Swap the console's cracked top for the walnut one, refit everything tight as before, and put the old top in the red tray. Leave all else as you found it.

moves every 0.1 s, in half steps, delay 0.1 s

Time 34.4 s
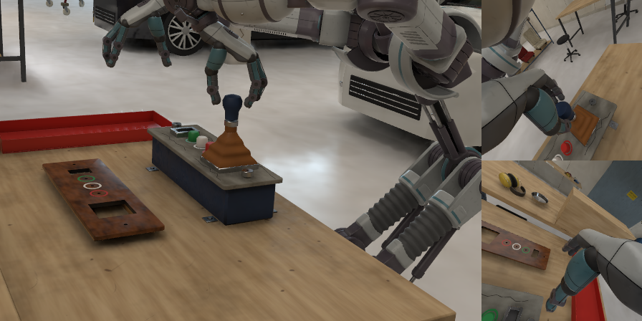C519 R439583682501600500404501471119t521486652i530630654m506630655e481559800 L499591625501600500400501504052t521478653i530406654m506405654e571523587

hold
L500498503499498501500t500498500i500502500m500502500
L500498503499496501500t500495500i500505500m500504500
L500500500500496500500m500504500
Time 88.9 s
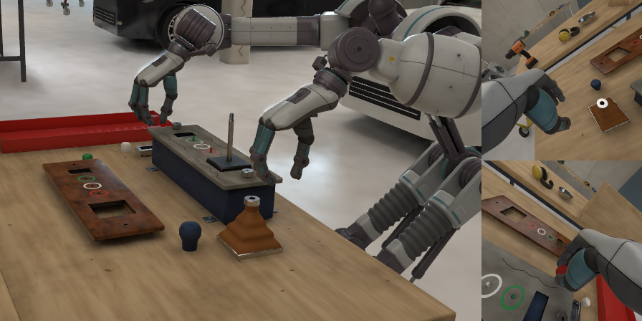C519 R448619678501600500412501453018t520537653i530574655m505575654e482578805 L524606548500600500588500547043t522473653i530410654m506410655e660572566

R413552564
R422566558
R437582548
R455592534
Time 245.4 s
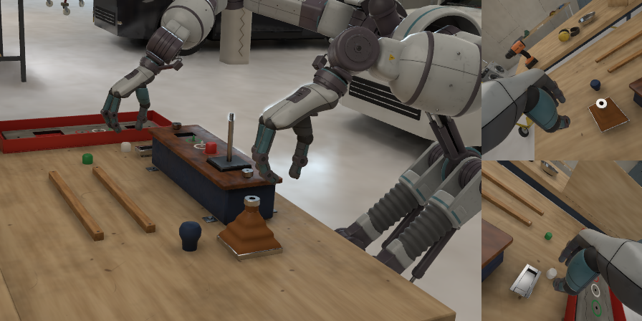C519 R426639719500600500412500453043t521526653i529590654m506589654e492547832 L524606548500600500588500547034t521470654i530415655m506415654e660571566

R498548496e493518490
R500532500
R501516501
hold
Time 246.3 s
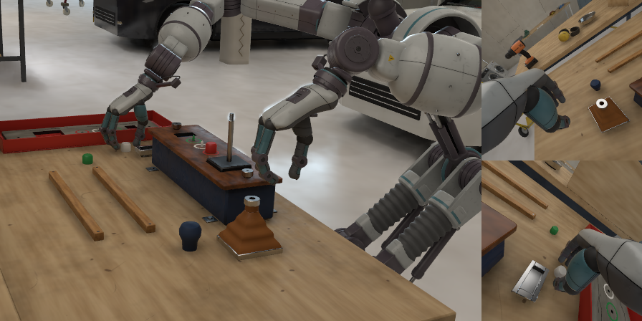C519 R425649718500600500412500453037t521529653i530587655m506586654e490550830 L524606548500600500588500547034t521470654i530415655m506415654e660571566

Rt500503500i500495500m500495500
Rt500503500i500495500m500495500
Rt500503500i500495500m500495500
Rt500504500i500495500m500495500
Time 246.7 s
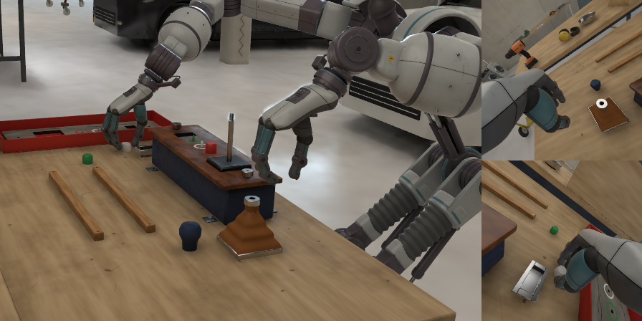C519 R425648718500600500412500453027t521533653i530580655m506580654e490550830 L524606548500600500588500547034t521470654i530415655m506415654e660571566

Ri500495500m500495500
Rt500504500i500495500m500495500
Rt500501500i500499500m500499500
R500502500t501511497i499494497m500498498
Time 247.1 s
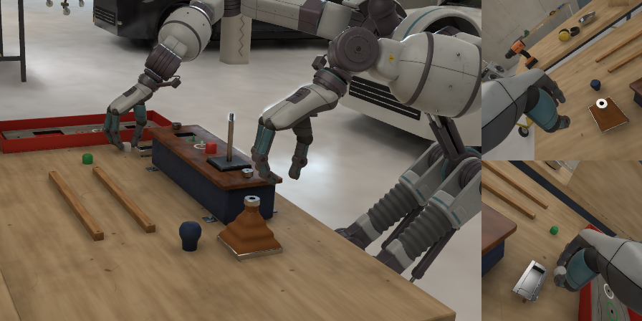C519 R425648718500600500412500453021t521535653i530576655m506575655e490550830 L524606548500600500588500547034t521470654i530415655m506415654e660571566

Rt502522493i499487495m500494497
Rt503529490i499482493m500491496
R500496500
R501476499i500481493m501491496
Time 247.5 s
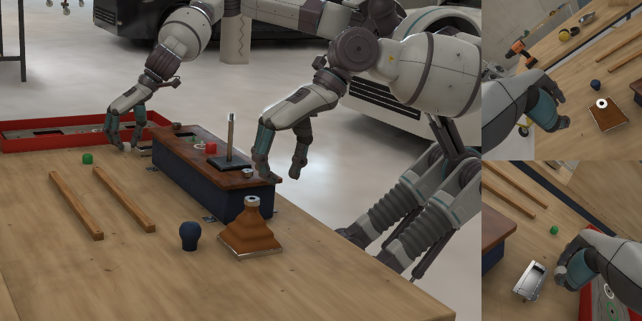C519 R425649718500600500412500453017t522538652i530576654m505575654e490550830 L524606548500600500588500547034t521470654i530415655m506415654e660571566

R504452496
R512422487
R526402475e510448498
R545402454e506440484
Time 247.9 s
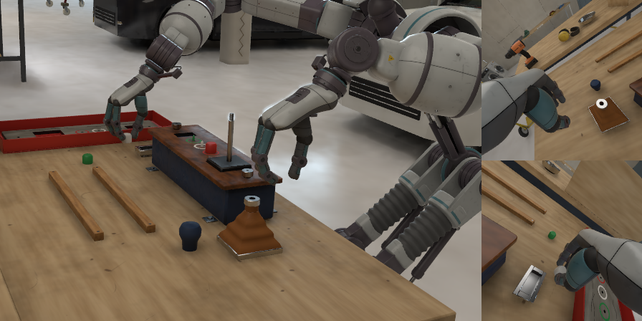C519 R427639717500600500412500453017t522538653i531575654m506575654e491546831 L524606548500600500588500547034t521470654i530415655m506415654e660571566

R558414437
R571434424
R576446418
R582462415e489462435
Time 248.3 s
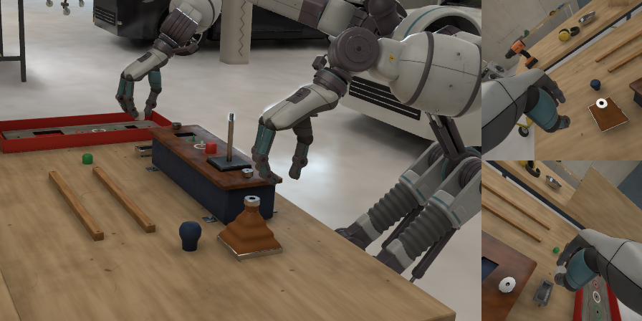C519 R441619702500600500412500453017t522538653i531575654m506575654e491533822 L524606548500600500588500547034t521470654i530415655m506415654e660571566

R583470410e489462427
R586480410e488470421
R586486410e488478416
R585490407e491476410
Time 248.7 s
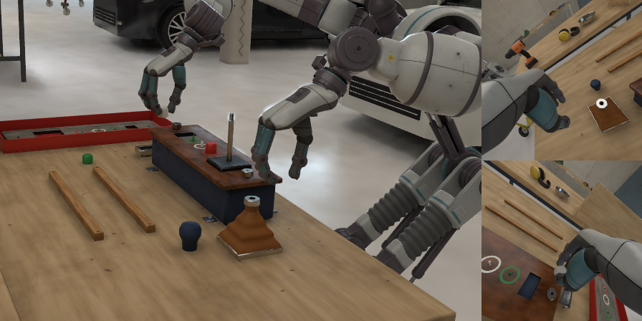C519 R459613683500600500412500453017t522538653i531575654m506575654e489527805 L524606548500600500588500547034t521470654i530415655m506415654e660571566

R584496409e493480404
R583506413e493492404
R575516422e496496410
R549528447
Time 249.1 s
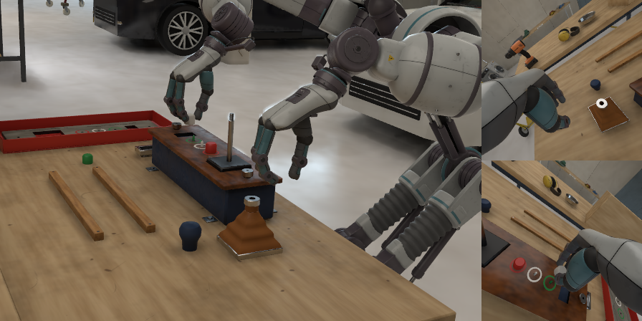C519 R476612666500600500412500453017t522538653i531575654m506575654e488524789 L524606548500600500588500547034t521470654i530415655m506415654e660571566

R523536475
R505526494
R499510501
hold
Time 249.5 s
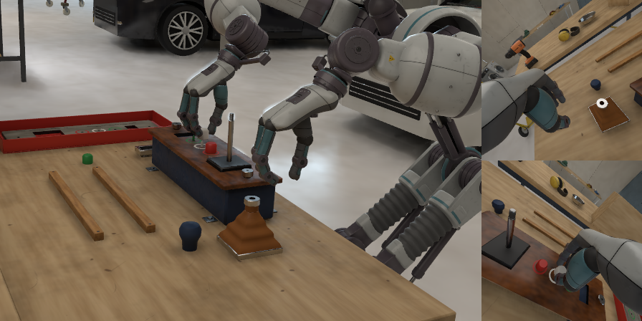C519 R482619658500600501412500453017t522538653i531575654m506575654e487526779 L524606548500600500588500547034t521470654i530415655m506415654e660571566

hold
hold
hold
R500506503
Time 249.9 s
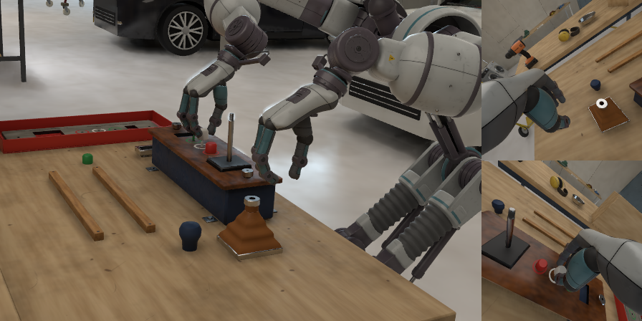C519 R482618658500600500412500453017t522538653i531575654m506575654e487526779 L524606548500600500588500547034t521470654i530415655m506415654e660571566

R499510504
R499514501
R500514500
R500510500
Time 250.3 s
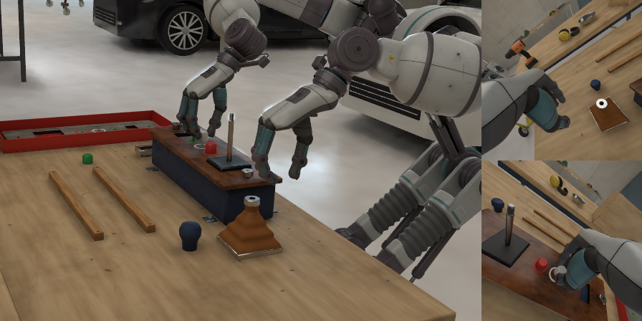C519 R482621659500600500412500453017t522538653i531575654m506575654e486528779 L524606548500600500588500547034t521470654i530415655m506415654e660571566

hold
hold
hold
R500508500t504535486i498476490m501488495
R500514500t504538484i498475489m501487494
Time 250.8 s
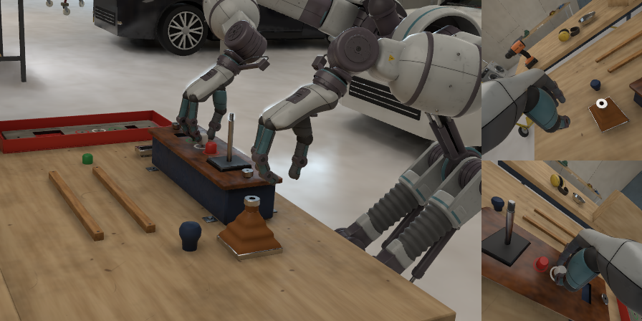C519 R482622659500600500412500453017t522538653i531575654m506575654e486528779 L524606548500600500588500547034t521470654i530415655m506415654e660571566

R500520500t504539484i498473489m501486494
R500520500
R500528500500500500500
R499534501
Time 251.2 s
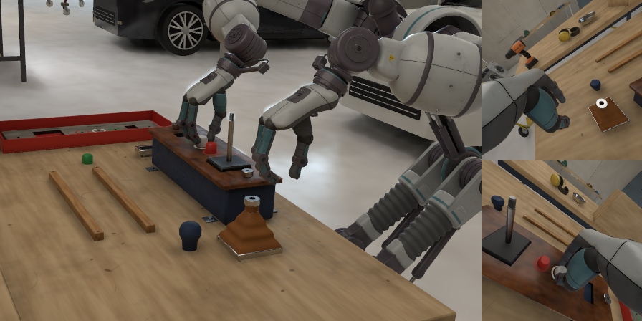C519 R482623658500600500412500453017t521538653i525576654m506574654e485530779 L524606548500600500588500547034t521470654i530415655m506415654e660571566

R500534503
hold
hold
R500520503
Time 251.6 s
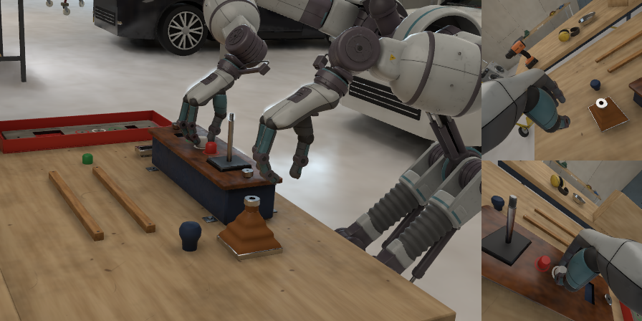C519 R482624658499600499412499453017t522538653i525576654m506573653e485530779 L524606549500600500588500547034t521470654i530415655m506415654e660571566

R500510503
R500502503
R500494503
R500494503e503492500
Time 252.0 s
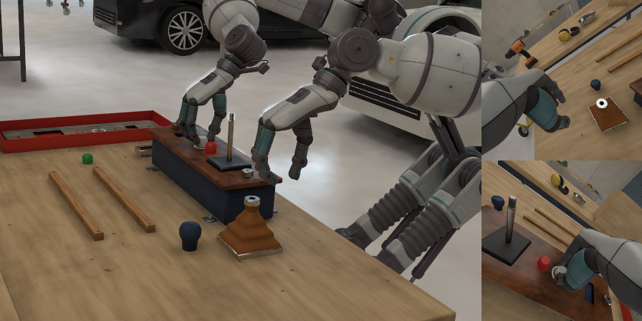C519 R482624658500600500412500453017t522537653i525576654m506574654e485530779 L524607548500600500588500547034t521470654i530415655m506415654e660571566

Re503490500
hold
hold
R500498500t503531489i504478492m501490496
R500500500t501511497i502493498m500497499
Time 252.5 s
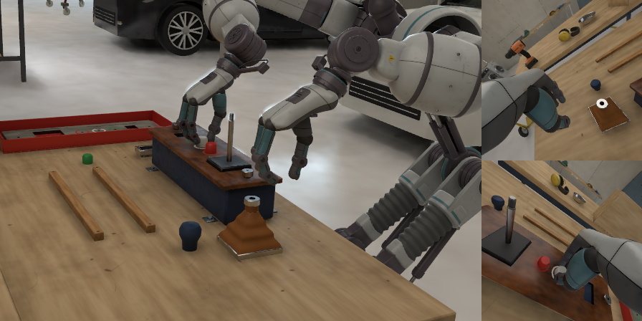C519 R482623658500600500412500453017t522538653i525576654m506574654e486529779 L524606548500600500588500547034t521470654i530415655m506415654e660571566

Rt499500500i499501500m500501500
Rt499499500
Ri498500500m500501500
R500496500t500500499i499500500m500501500
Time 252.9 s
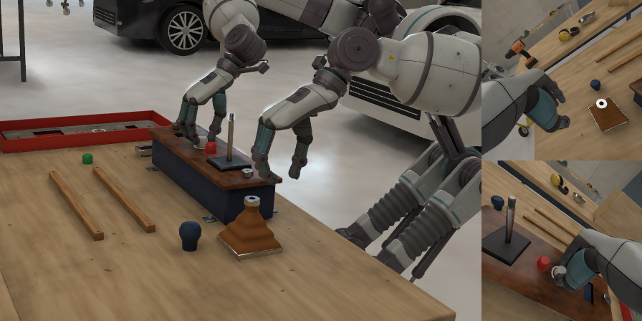C519 R482623658500600500412500453021t523535653i526578655m505575654e486529779 L524606548500600500588500547034t521470654i530415655m506415654e660571566

R496474502t500498500i499503500m500503500
R482452508t499495500i500507500m500508500
R446454526t499492500i503510500m500511500
R408472543i504508500m500510500
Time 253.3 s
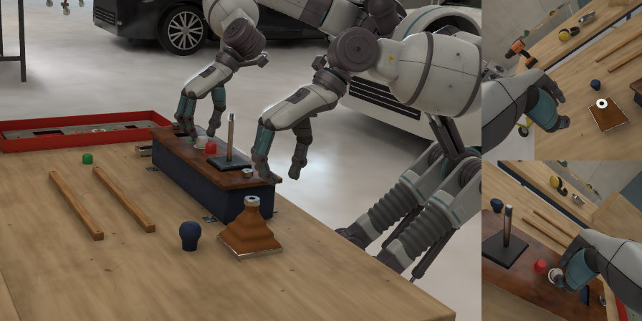C519 R479617660500600500412500453030t522532653i525583655m505581654e486526784 L524606548500600500588500547034t521470654i530415655m506415654e660571566

R387490551e500510562
R382500551i502501500e499514557
R383504550e498520550
R385506551i501500500e498522544
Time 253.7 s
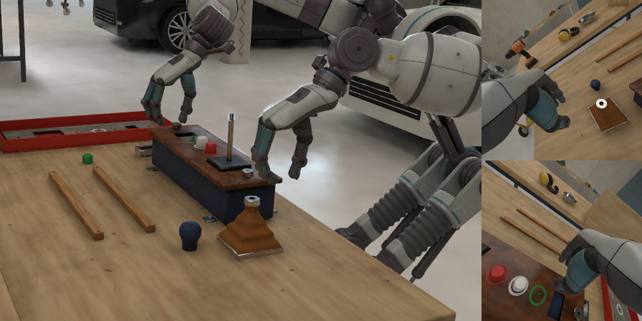C519 R455615670500600500412500453042t522527653i529589655m505589654e486529796 L524606548500600500588500547034t521470654i530415655m506415654e660571566

R386512553e497524535
R386516553
R385522551
R387530548
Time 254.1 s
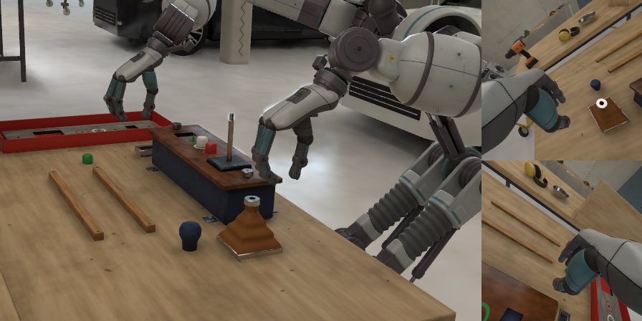C519 R430617682501600500412501453042t522526653i530589655m505589654e485536803 L524606548500600500588500547034t521470654i530415655m506415654e660571566

R397548547
R410560539
R440562526e491534492
R469556513e494524492
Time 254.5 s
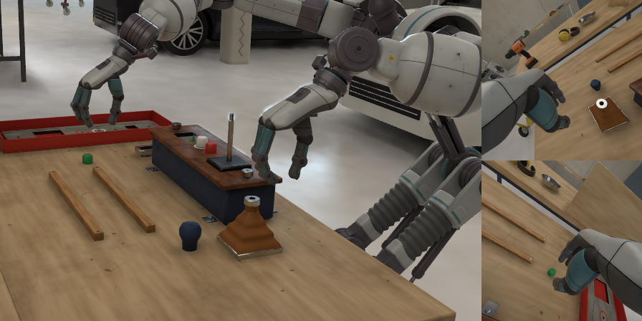C519 R410627690501600500412501453042t522526653i530589655m505589654e483544803 L524606548500600500588500547034t521470654i530415655m506415654e660571566

R492532503e496518496
R500510500
hold
hold
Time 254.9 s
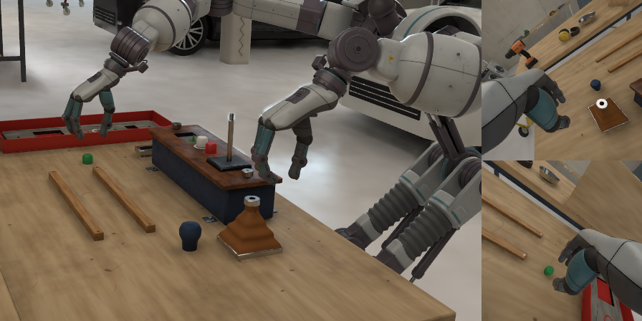C519 R406634692500600500412500453042t522526653i530589655m505589654e483547802 L524606548500600500588500547034t521470654i530415655m506415654e660571566

hold
R499502499
hold
hold
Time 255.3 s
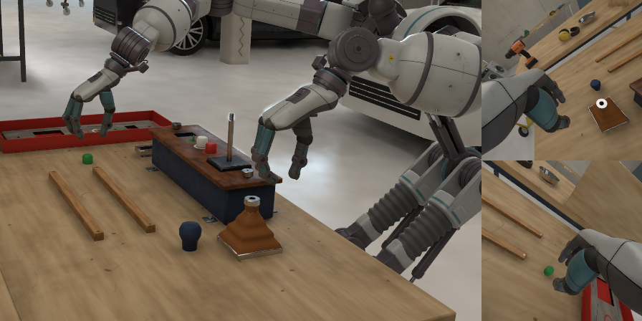C519 R406634692500600500412500453042t522526653i530589655m505589654e483547802 L524606548500600500588500547034t521470654i530415655m506415654e660571566

hold
R495514485
R492532471
R493552472
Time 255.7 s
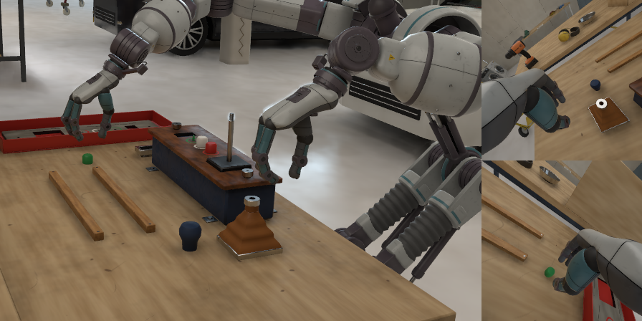C519 R405637689500600500412500453042t522526653i530589655m505589654e482550799 L524606548500600500588500547034t521470654i530415655m506415654e660571566

R494558483
R497550494
R500534500
R503518500
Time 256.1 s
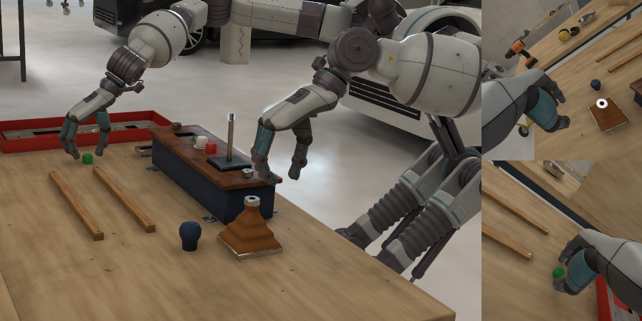C519 R404647687500600500412500453042t522526653i530589655m505589654e481555795 L524606548500600500588500547034t521470654i530415655m506415654e660571566

hold
hold
hold
Rt500501500i500498500m500499500
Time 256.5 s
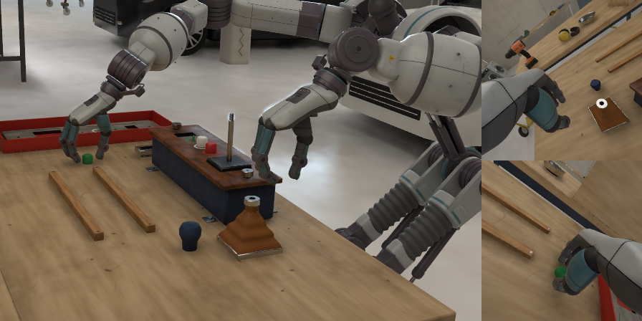C519 R405649687500600500412500453042t522526653i530589655m505589654e480556795 L524606548500600500588500547034t521470654i530415655m506415654e660571566

Rt500504500i500494500m500495500
hold
Rt500504500i500494500m500495500
Rt500503500i500494500m500495500
Rt500503500i500494500m500495500
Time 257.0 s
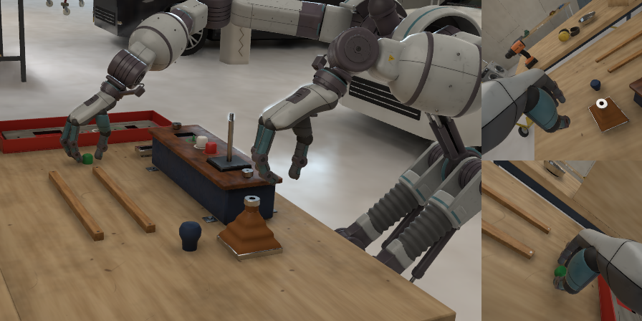C519 R405649687500600500412500453031t522531653i530582655m505583654e480556795 L524606548500600500588500547034t521470654i530415655m506415654e660571566

Rt500503500i500494500m500495500
Rt500503500i500494500m500495500
Rt499504500i500494499m500495500
Rt500499500i500499499m500495500
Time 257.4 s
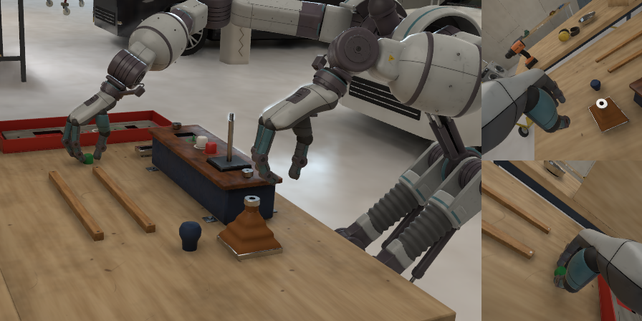C519 R405649687500600500412500453022t522533653i530575655m505577654e480556795 L524606548500600500588500547034t521470654i530415655m506415654e660571566

Rt500499500m500495500
Rt501506499i500496499m500499499
Rt501518496i500489497m501497498
Rt502523494i500486496m501496498
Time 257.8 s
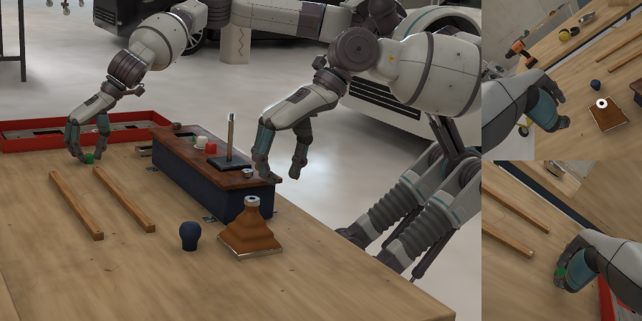C519 R405649687500600500412500453020t522534653i530574654m505574654e480556795 L524606548500600500588500547034t521470654i530415655m506415654e660571566

R500498500m501494497
R500480500t502521494i499486495m500493497
R503458500t502521494i499485495e503470503
R514428497t502522494
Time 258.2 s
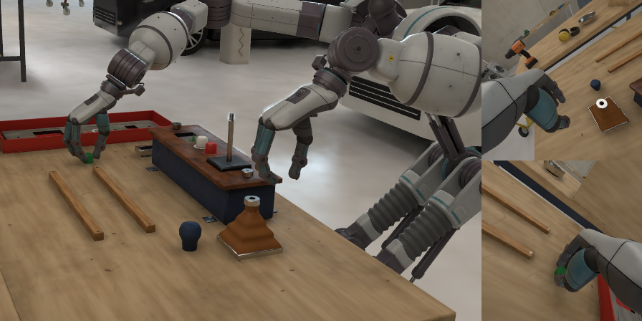C519 R405647687500600500412500453018t521535653i531573655m506574654e481555796 L524606548500600500588500547034t521470654i530415655m506415654e660571566

R528408493
R549402488t503524493i499484494m501492497
R569412485t503526492i499483493
R586428481t503528490i498481492m501491496
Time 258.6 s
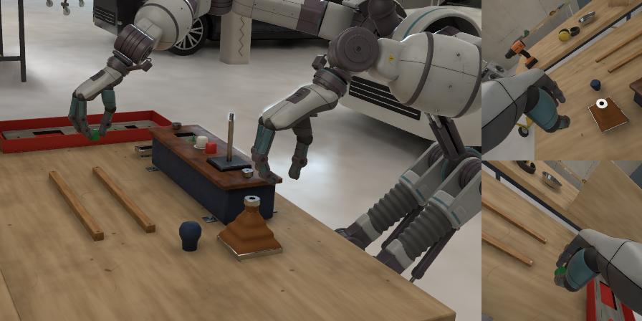C519 R411629685500600500412499453017t521536653i531573655m506574654e483544799 L524606548500600500588500547034t521470654i530415655m506415654e660571566

R595442476t504529490e514446508
R605458475
R609468473
R612480473
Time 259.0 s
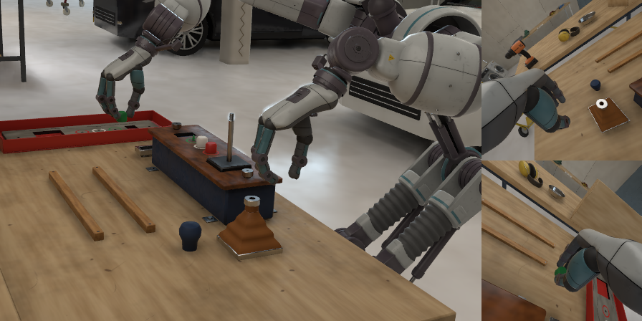C519 R434615680499600500412499453017t521536653i529573655m506574654e486532802 L524606548500600500588500547034t521470654i530415655m506415654e660571566

R612484473e508470486
R615492473e508468480
R613496471e506472473
R608508474
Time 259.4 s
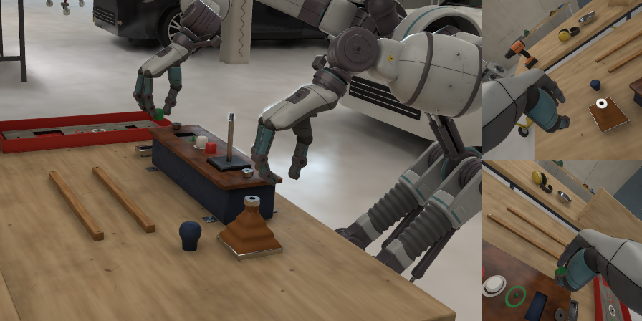C519 R459612674499600500412499453017t521536653i529573655m506574654e488525798 L524606548500600500588500547034t521470654i530415655m506415654e660571566

R594520478
R560532485
R527536492
R507526498
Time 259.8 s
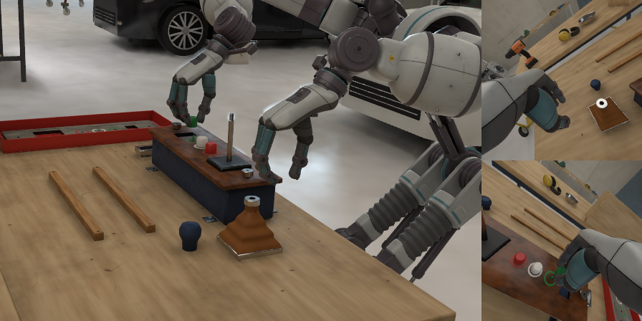C519 R476616670499600500412499453017t521536653i529573655m506574654e487526793 L524606548500600500588500547034t521470654i530415655m506415654e660571566

hold
R500500500
hold
hold
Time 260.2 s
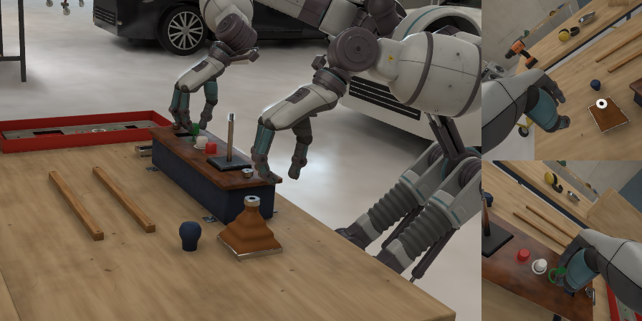C519 R476619670500600500412500453017t521536653i529573655m506574654e487527792 L524606548500600500588500547034t521470654i530415655m506415654e660571566

hold
R497504500
R496510499
R499514499
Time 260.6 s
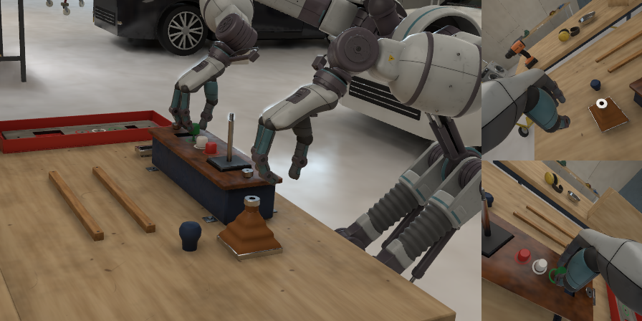C519 R476619670500600500412500453017t521536653i529573655m506574654e486527792 L524606548500600500588500547034t521470654i530415655m506415654e660571566

R500514500
R500508500e501496496
Re503492497
hold
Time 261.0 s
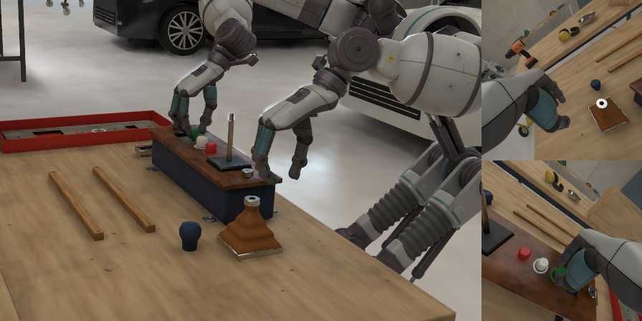C519 R476621670500600500412500453017t521536653i529573655m506574654e486528791 L524606548500600500588500547034t521470654i530415655m506415654e660571566

hold
R500508500t504533488i500476490m500489495
R500516500t505538485i500473488m500487495
R500520500t505539484i499472487m501487494
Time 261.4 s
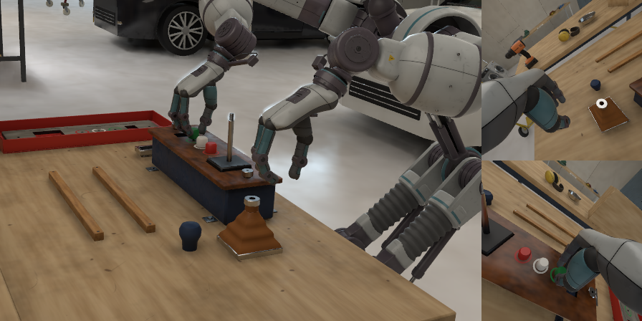C519 R476623670500600500412500453017t521536653i530573655m505574654e486529791 L524606548500600500588500547034t521470654i530415655m506415654e660571566

R499520501
R499526501t505540484
R499532501i497475489
R497532500
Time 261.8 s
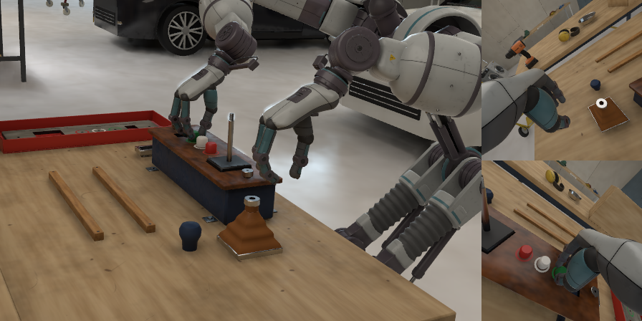C519 R476624670499600500412499453014t521537653i533570654m505574654e485530791 L524606549500600500588500547034t521470654i530415655m506415654e660571566

hold
hold
R496532504
R496530504
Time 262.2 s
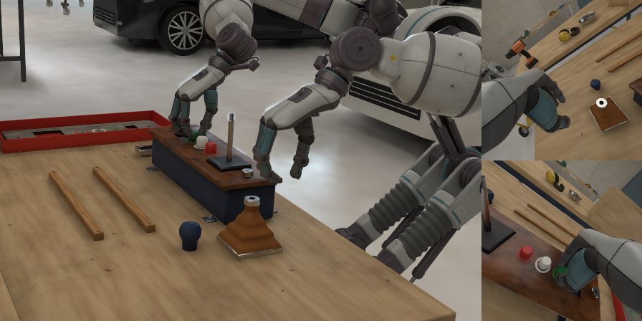C519 R476624669499600499412499453015t520537653i528571654m505574654e485530790 L524606548500600500588500547034t521470654i530415655m506415654e660571566

R496520504
R496510504
R496500504
R496494504
